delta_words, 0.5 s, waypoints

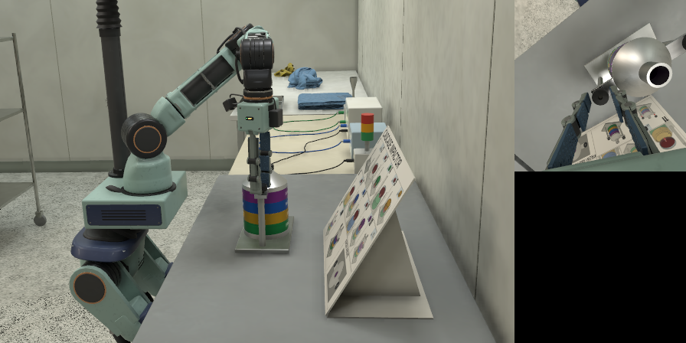R -8 414 1346, -1 100 1, 39 0 92, 40. Base. Camera 1442, -1 28 96, 100 4 0

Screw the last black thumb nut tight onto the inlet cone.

R up 1 away 1 ccw 63 B500500500
